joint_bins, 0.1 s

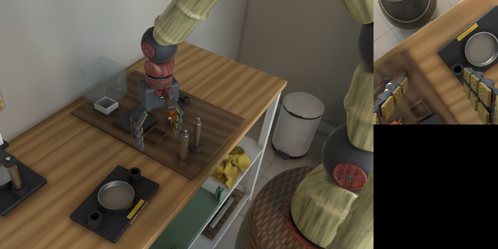R joints -5 6 34 106 1 34 27, 497 48 997, 0 1 -100, 38 93 1, 97. Torso joints 295. Camera -21 565 1674, 48 -59 -65, -74 -67 6

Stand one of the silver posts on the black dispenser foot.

137 125 128 131 129 128 113 109 128
